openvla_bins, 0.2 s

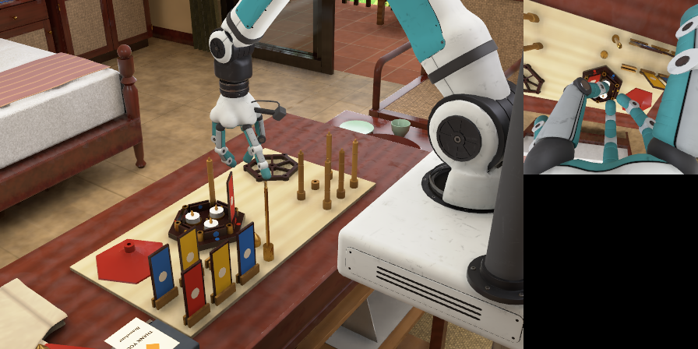R -50 -36 1360, 3 87 49, -98 13 -17, 20, tips 0 -18 147, 113 -37 129, 10 14 146, -11 14 147, -113 -36 129. Base. Camera 875, -4 -87 -49

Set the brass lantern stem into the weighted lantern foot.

134 131 125 128 103 113 32 128 128 128 128 128 128 128 128 128 128 128 128 128 128 128 128 128 128
